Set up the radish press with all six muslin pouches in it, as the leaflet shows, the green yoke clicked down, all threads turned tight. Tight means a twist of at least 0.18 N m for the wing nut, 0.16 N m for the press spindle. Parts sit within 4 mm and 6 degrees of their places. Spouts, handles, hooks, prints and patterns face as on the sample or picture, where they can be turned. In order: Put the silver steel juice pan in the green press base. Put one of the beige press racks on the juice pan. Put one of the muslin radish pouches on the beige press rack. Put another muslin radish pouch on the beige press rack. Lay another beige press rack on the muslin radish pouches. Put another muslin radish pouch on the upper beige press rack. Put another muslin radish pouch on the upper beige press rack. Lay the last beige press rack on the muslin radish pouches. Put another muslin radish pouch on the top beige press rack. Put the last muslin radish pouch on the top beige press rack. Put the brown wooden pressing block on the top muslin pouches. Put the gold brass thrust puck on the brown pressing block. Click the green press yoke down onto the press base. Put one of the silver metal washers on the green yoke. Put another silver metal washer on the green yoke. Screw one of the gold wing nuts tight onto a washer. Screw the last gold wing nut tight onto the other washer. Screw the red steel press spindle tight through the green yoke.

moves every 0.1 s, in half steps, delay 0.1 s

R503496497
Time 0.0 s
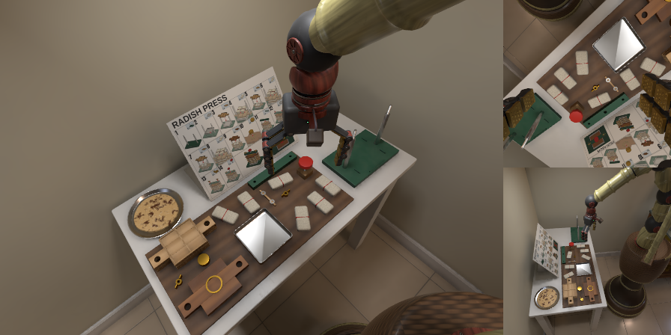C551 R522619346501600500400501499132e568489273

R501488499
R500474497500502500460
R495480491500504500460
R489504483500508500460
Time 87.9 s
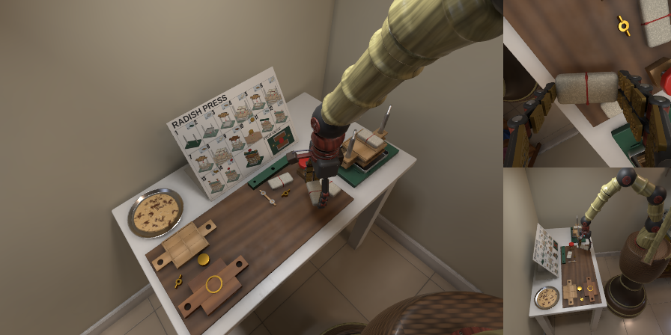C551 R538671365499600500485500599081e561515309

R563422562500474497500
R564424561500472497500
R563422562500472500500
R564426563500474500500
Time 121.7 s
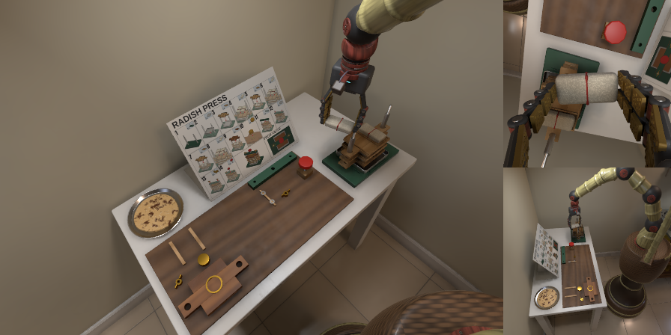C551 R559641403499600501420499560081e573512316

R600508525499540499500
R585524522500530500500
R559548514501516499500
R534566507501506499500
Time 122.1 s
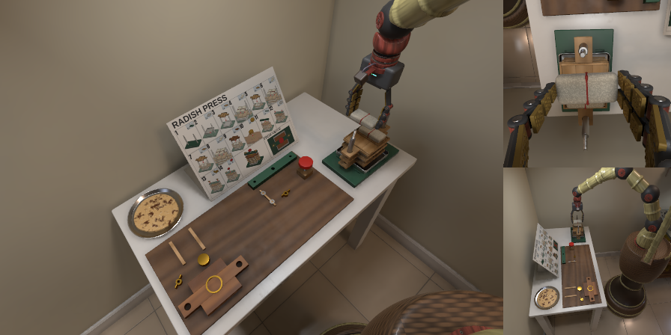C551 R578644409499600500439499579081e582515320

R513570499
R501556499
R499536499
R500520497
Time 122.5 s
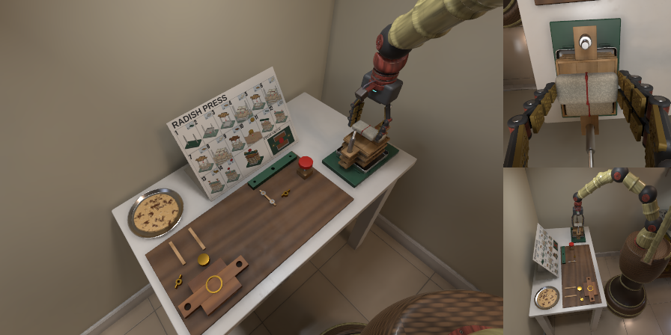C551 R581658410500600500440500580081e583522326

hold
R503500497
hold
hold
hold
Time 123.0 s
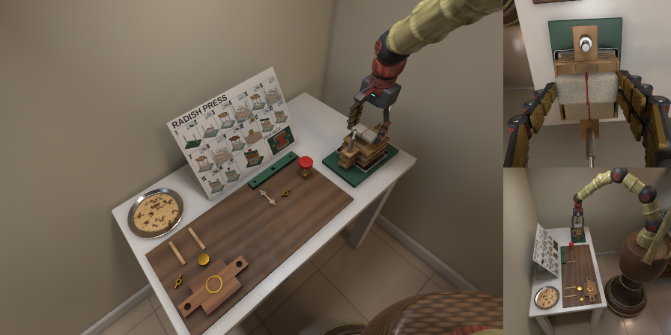C551 R581660410500600500440500580081e583524327

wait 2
R501512499
R501526499
R500534497
R501526499
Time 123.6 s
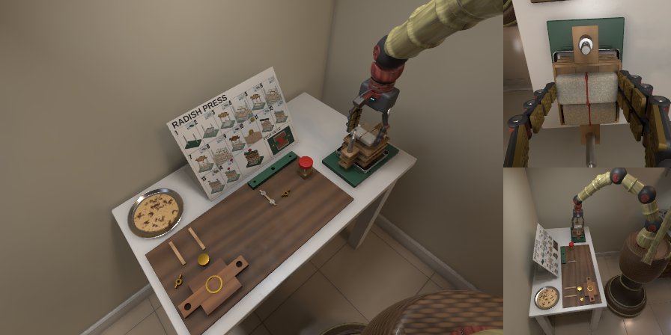C551 R581664410500600500439500580081e583525329

R503520497
R503514497500500500511
hold
R500500497
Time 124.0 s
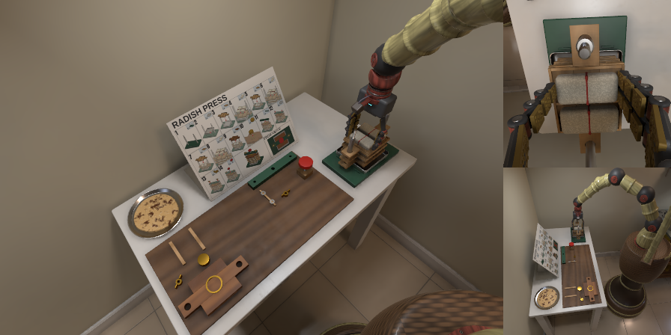C551 R581668410500600500439500580082e583528331

hold
hold
hold
hold
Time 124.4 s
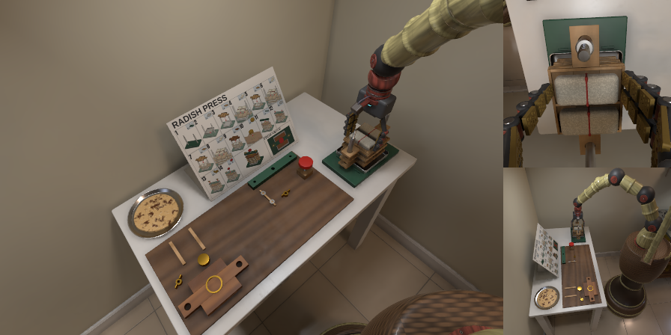C551 R581669410500600500439500580093e583528331

hold
R500478497
R496462493500500500523
R480458478
R459470459
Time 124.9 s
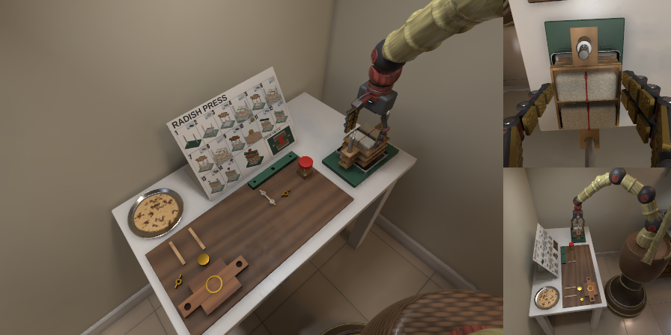C551 R580664409500600500439500580093e583526329

R439488442
R423502432
R417512425
R417510425
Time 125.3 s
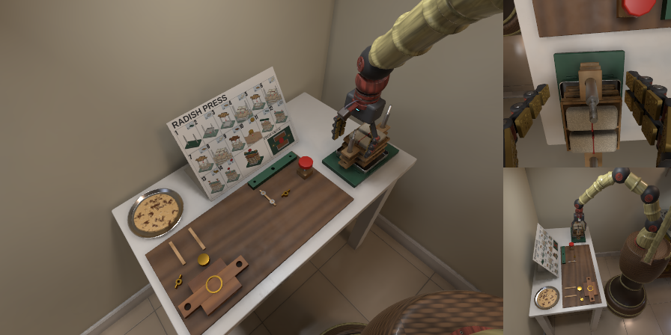C551 R566663397500600501439500580105e577520323

R418512423
R418510423500498503500
R415512423
R417512425
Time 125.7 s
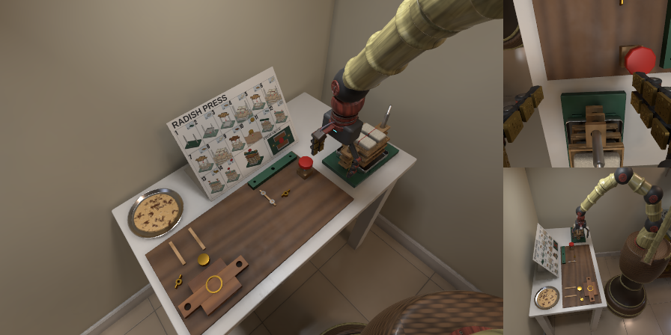C551 R549666382500600501439499579116e568517316

R415512423
R417512425
R417510425
R418512423499498501500
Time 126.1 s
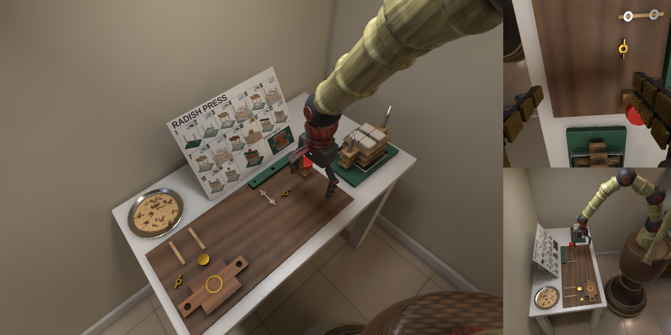C551 R531669367500600501439499579116e559515309

R417512422
R415512423
R415510423
R417510425
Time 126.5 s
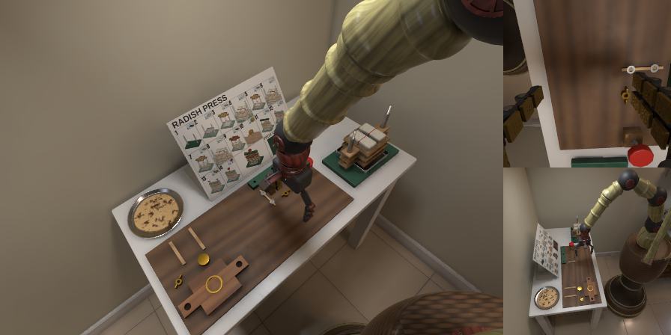C551 R514672351500600501438500579116e549515302

R417512425
R417512425
R415510423
R415510423499498501500
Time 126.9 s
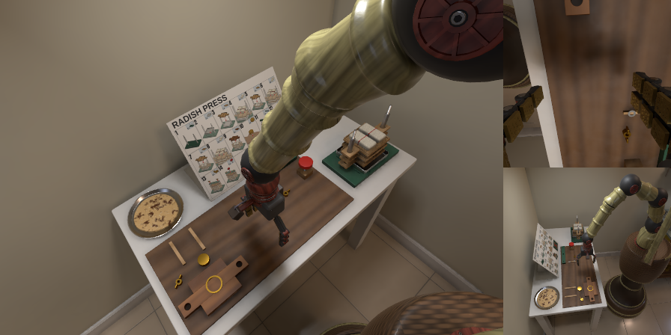C551 R497675336500600501438499579116e538517296

R415512426
R415512426
R414510424
R415510423
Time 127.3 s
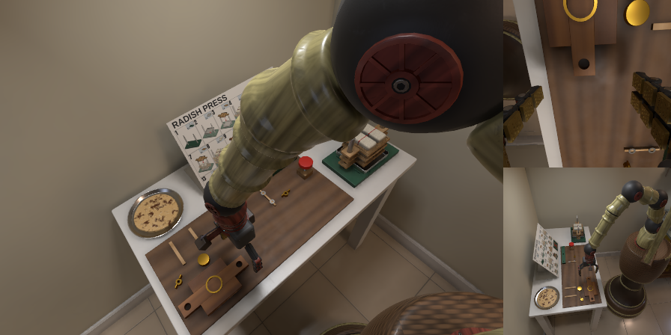C551 R479678321501600501437500578116e527520288

R419510428
R425510433
R438506445
R455504460
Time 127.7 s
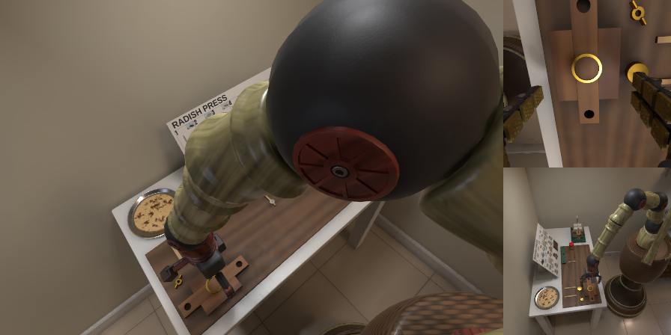C551 R463681306501600501437500578116e518524280

R471502475
R482500484
hold
hold
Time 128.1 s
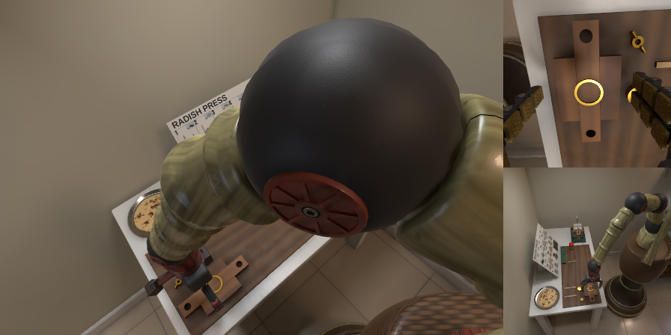C551 R457682302500600501437500578116e513526277

R501496499
hold
R501498499
R501514499
R500532500
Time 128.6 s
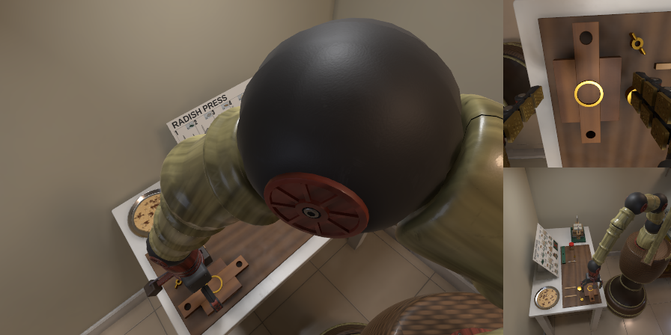C551 R457682302500600500437500578116e513526277

R501540499
R499536499500498500503
R503528497501498501503
R503520497
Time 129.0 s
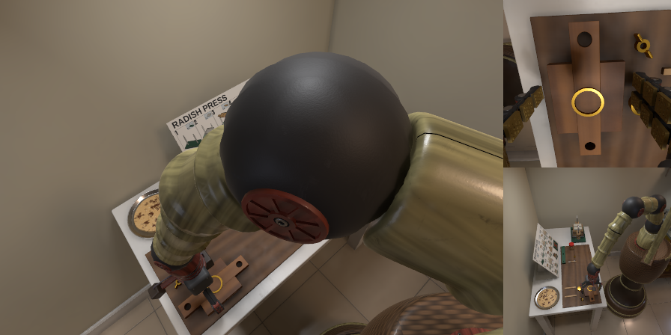C551 R457689302500600500437500578116e510532278

R503508497
hold
hold
R501496499500500500470
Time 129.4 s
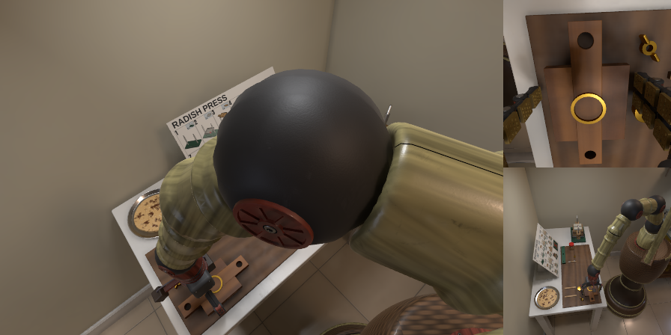C551 R457692302500600501437499577119e509534279

hold
hold
hold
hold
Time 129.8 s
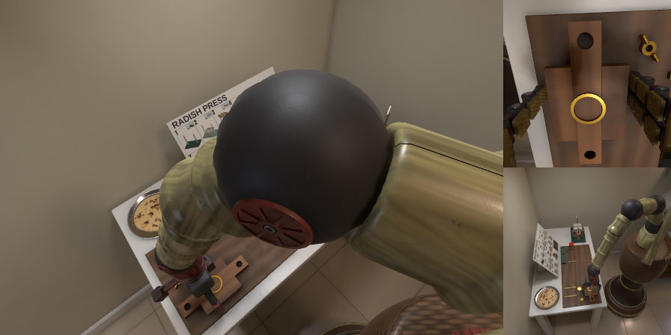C551 R457692302500600501437499577102e509534279

hold
hold
hold
hold
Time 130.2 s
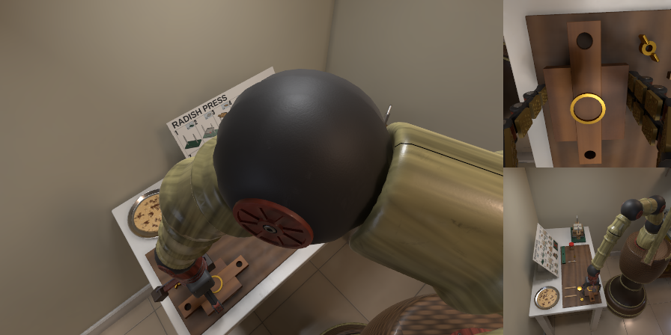C551 R457692302500600501437499577102e509534279

hold
R504482499
R508464503
R526444522
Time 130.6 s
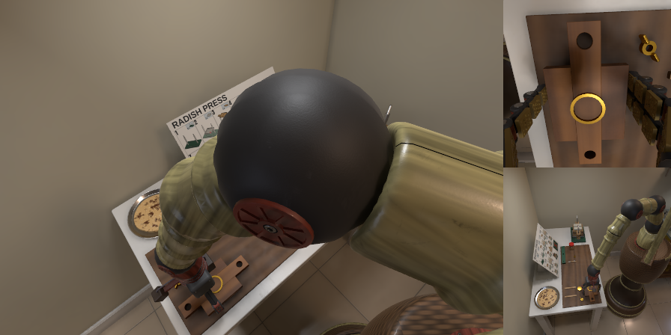C551 R457692302500600500437500577101e509533279

R548436540
R569440556
R581450567499502499500
R586456570
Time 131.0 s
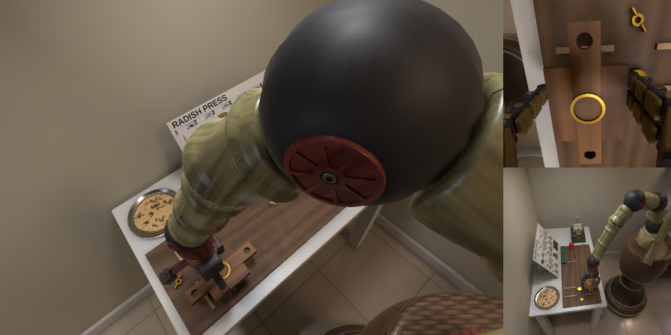C551 R465681309499600501437499577101e518524281

R585456571
R585456571
R585456571
R585456571
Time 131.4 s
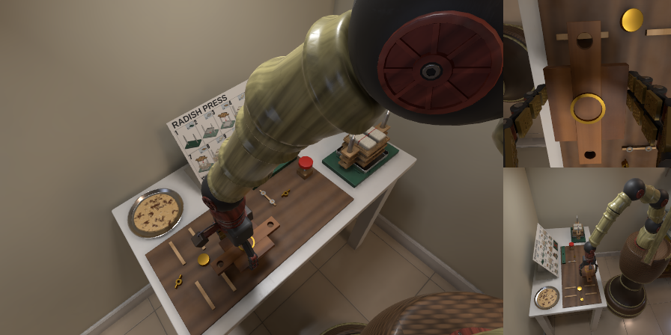C551 R482672324499600500437500578101e531516288

R585454571
R585454571501502499500
R585454571
R586456573
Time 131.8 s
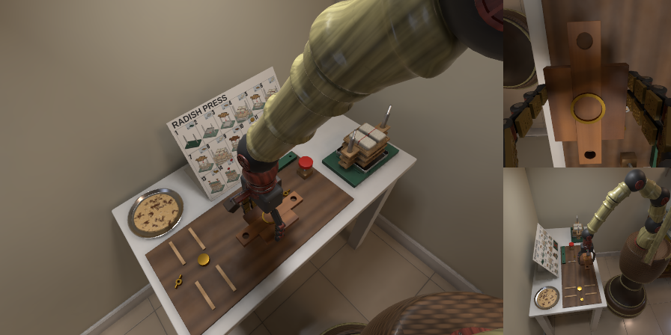C551 R499664339499600500438500578101e544511292

R585456574
R585456571
R584454573
R585452574
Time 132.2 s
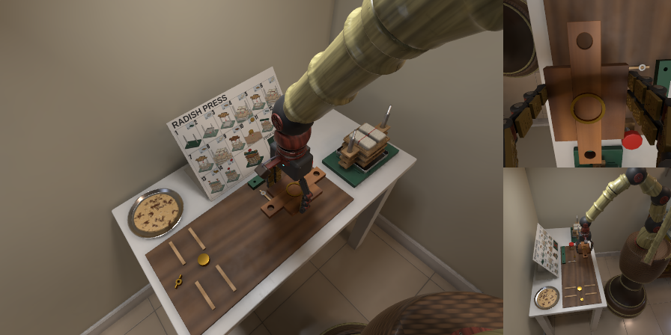C551 R516656353499600499438500579101e554507295

R586454573503502497500
R586456573
R586458573
R586464576
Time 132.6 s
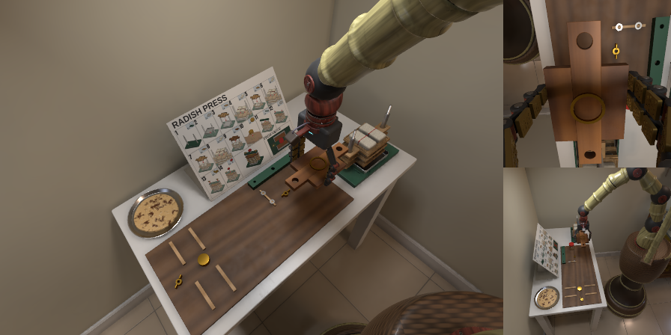C551 R534648368499600500439499579101e564505298

R588476577
R589486578
R592492576
R592494576
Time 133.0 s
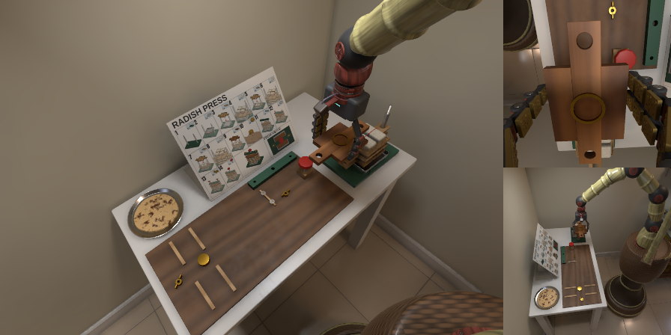C551 R551643384499600500439500579101e571506305

R592496576
R588496574
R581496570501502499500
R566496556
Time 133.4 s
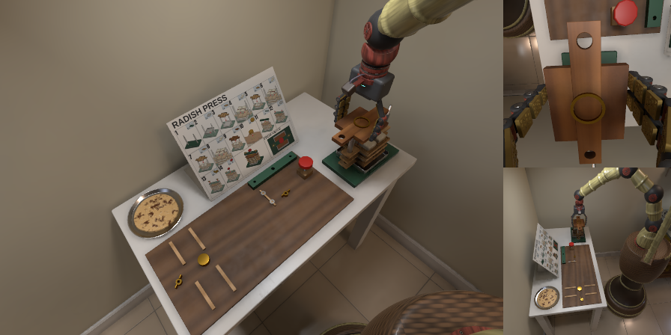C551 R569643400499600500439500579101e579511314

R551498540
R534496525
R522496515
hold
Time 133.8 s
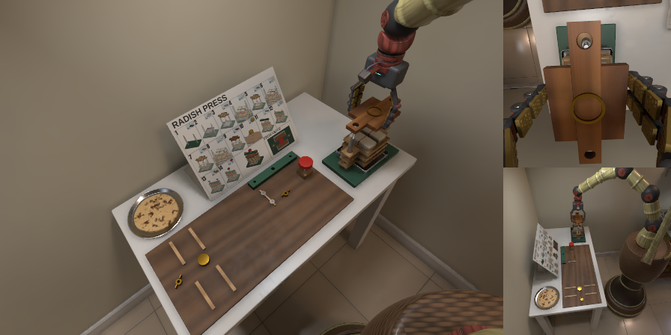C551 R580643409500600500440500580101e583515320

hold
hold
R501496499
hold
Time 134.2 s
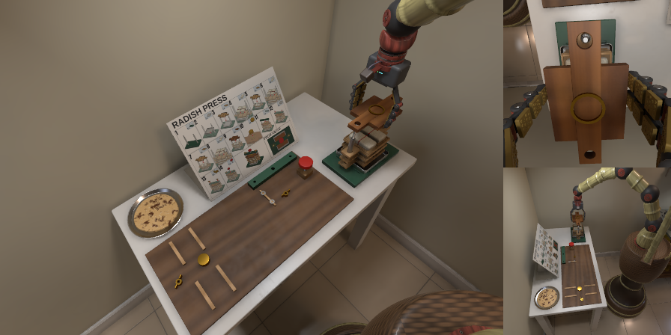C551 R581643410500600500440500580101e584516321

hold
hold
hold
R501514499
R501532499
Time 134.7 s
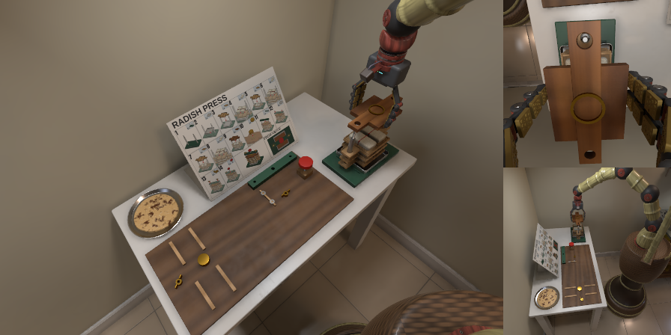C551 R581643410500600500440500580101e584516321

R502546496
R501544499
R501536499
R503528497
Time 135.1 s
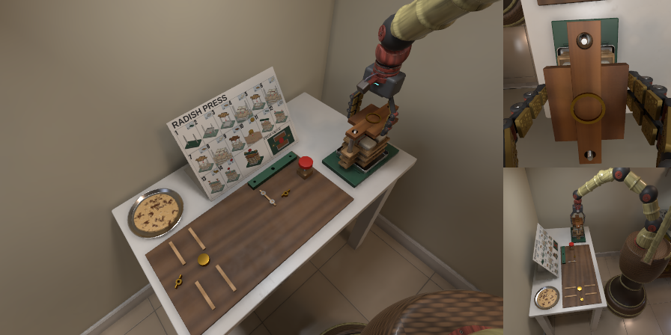C551 R581653411500600500440500580101e583520324

R503518497
R502512496
R500506497
hold
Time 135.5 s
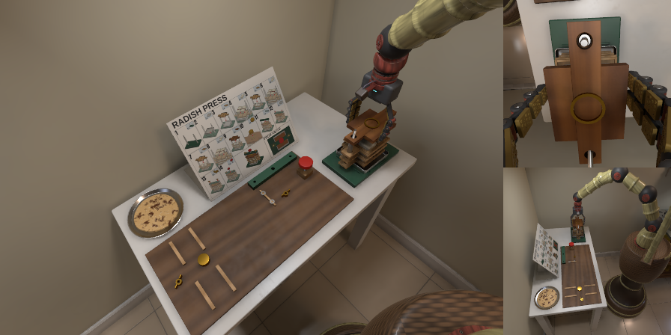C551 R581657410500600500440500580101e583522326

hold
hold
R503508497
R503522497
R503530497
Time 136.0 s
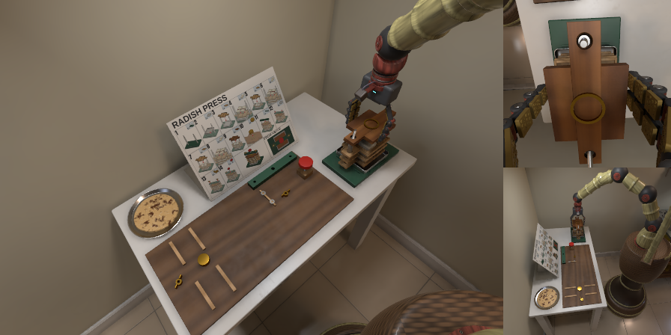C551 R581658410500600500440500580101e583523327

R501526499
R501518499
R503512497
hold
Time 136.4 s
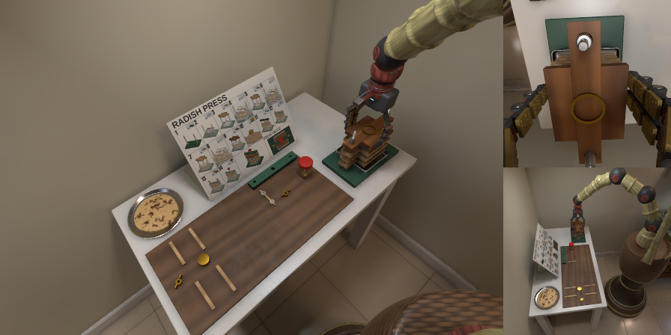C551 R581664410500600500440500580101e583526329

hold
hold
R500498497500500500513
hold
hold
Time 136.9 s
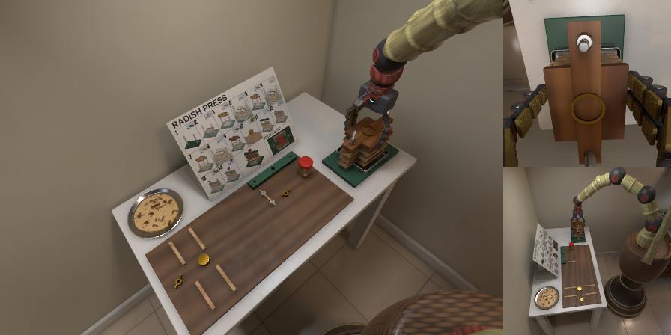C551 R581665410500600500440500580101e583527330

hold
hold
hold
hold
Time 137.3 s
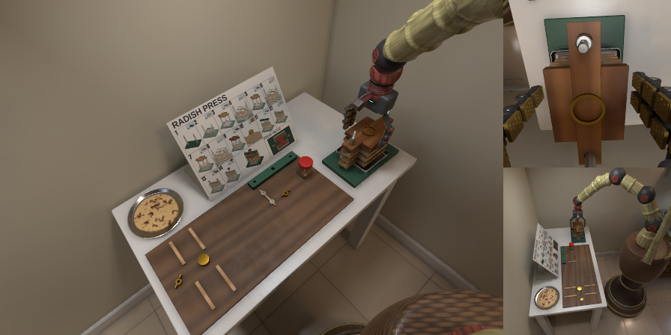C551 R581665410500600500440500580115e583527330

hold
R500478497
R497458494500498500460
R485430487501496501460
R470416476500496500460
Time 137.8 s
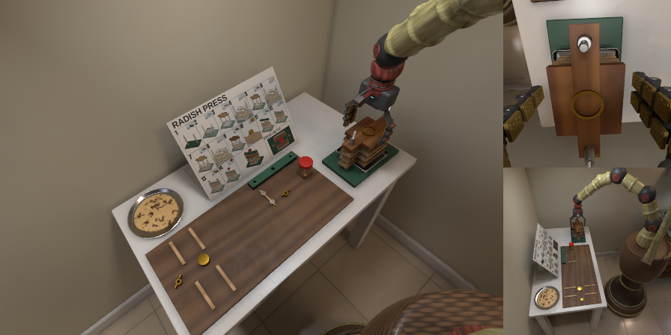C551 R581661410500600500439500579115e583525328

R450410464500494500500
R437424455500492500500
R423458446499492501460
R416490442499492501460
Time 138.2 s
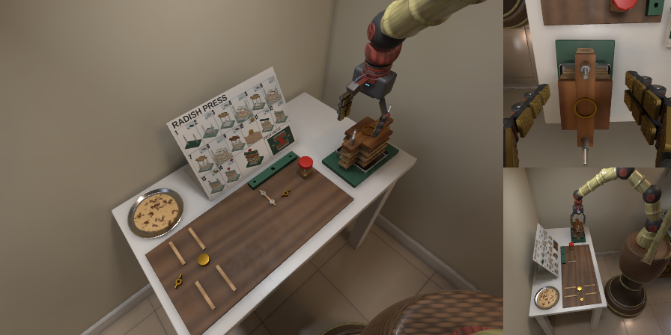C551 R570644403500600502435499576096e579514318

R410516439497490500460
R409524437499490501465
R408528436499488501500
R409528434499488501500
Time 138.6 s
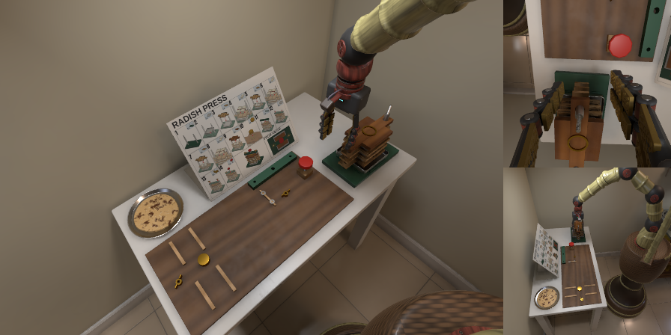C551 R551648390500600501430500572060e571511311

R410526436500488500500
R410526436500488503500
R409526437500488503500
R410528439499488501500
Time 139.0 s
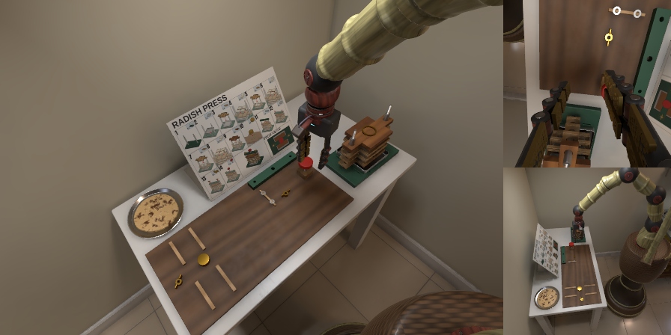C551 R532654378500600501424500565048e562511307

R410528436499488501500
R409528437500488503500
R409526437500488503500
R409528437499488501500
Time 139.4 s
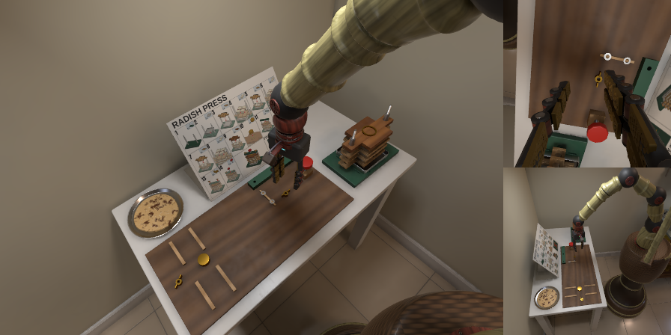C551 R513660365500600501419500558047e552513304

R409528437499488501500
R409528437500488503500
R409526437500488503500
R409526437500488503500
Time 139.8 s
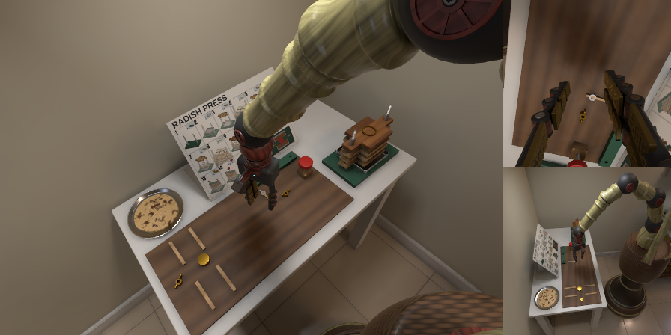C551 R494667352500600501414500551048e540517300

R409526437500488503500
R410526439499490501500
R410526439499492501500
R410526439500492503500
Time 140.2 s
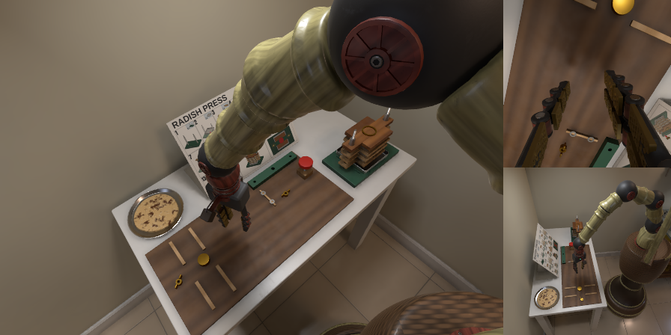C551 R475673340500600500410500544048e529522296

R413526439500492503500
R419522444500494503500
R434518455499494501500
R452514466
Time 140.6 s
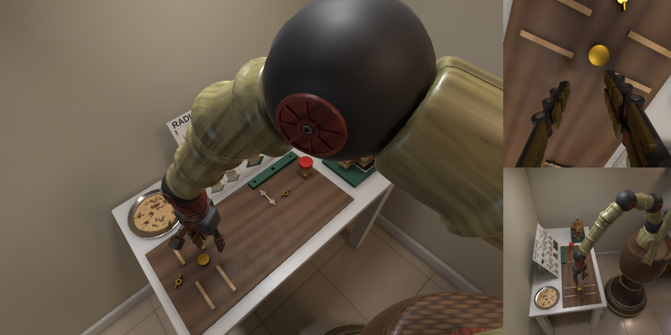C551 R458679328500600500408500540048e517528291

R468506478
R482500487
R493498493501500501500
hold
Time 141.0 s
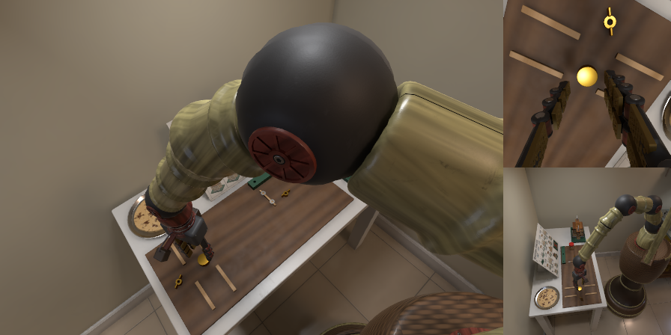C551 R452681324500600500408500539048e512532289

hold
hold
R501514499
R501532499
R503542497
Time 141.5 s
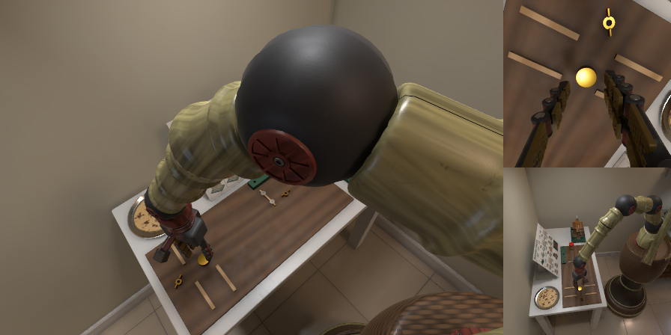C551 R451681324500600501408499539048e512532289

R500536500
R503528497
R503518497
R503508497
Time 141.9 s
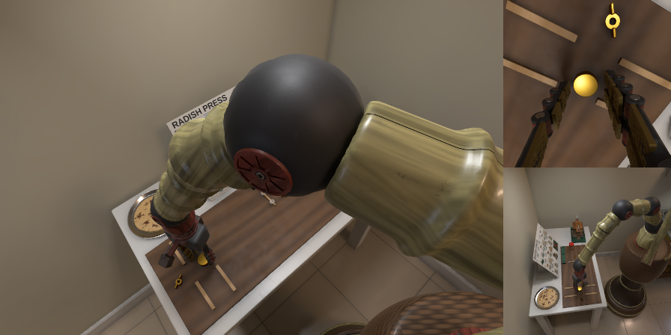C551 R451690324500600500408500539048e509538290

hold
R501496499
R501496499500500500482
hold
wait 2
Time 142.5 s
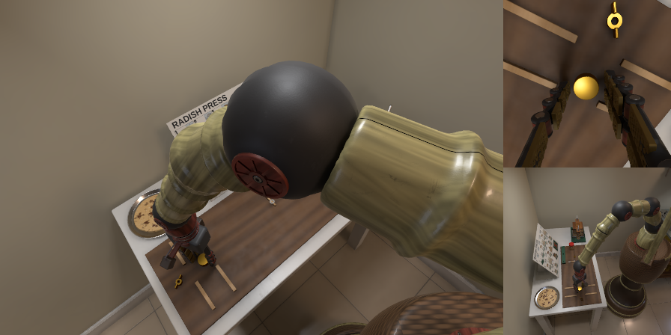C551 R451691324500600500408500539048e508539291

hold
Re490500507
hold
hold
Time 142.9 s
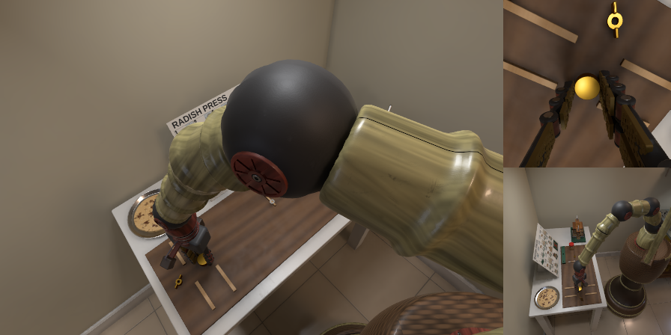C551 R451691324500600500408500539034e508539291

hold
hold
R504478499
R510462502
R530444518501502501500
